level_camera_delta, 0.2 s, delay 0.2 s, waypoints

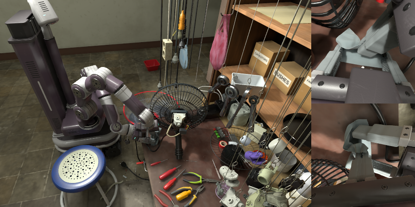R -14 868 775, 15 93 34, -98 18 -5, 2. L -15 897 779, 94 35 2, 2 0 -100, 86. Camera 915, 0 64 77, 100 0 0

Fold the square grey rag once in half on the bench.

R505480500500500500503 L500502500500500501500
